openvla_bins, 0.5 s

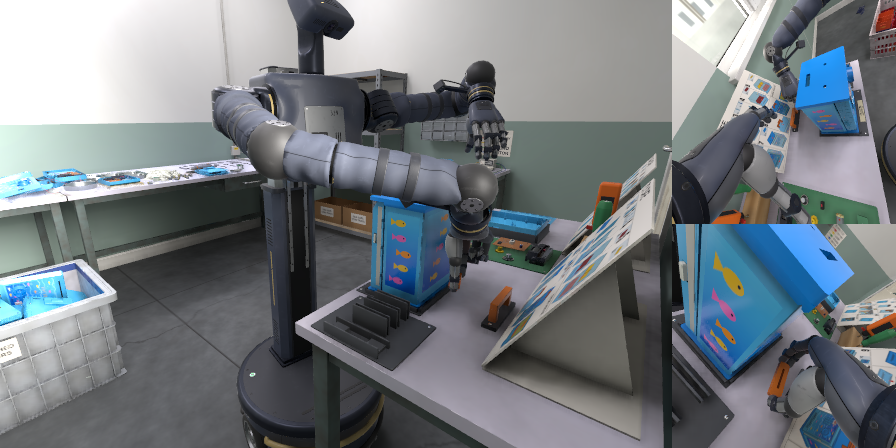R 234 103 668, 1 96 29, 41 -27 87, 52, tips 15 13 124, 24 80 126, 6 81 125, -10 40 58, -21 40 53. L 341 -168 849, 0 95 30, 16 -29 94, 96, tips 15 32 110, 21 -126 111, 4 -127 111, -12 -127 108, -30 -122 87. Base. Camera 381, -1 -96 -30

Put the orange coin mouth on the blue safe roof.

140 42 108 129 147 134 100 128 128 128 128 128 128 128 128 128 127 129 127 128 129 127 128 128 128 128 128 128 255 128 128 128 128 128 128 128 128 128 128 128 128 128 128 128 128 128 128
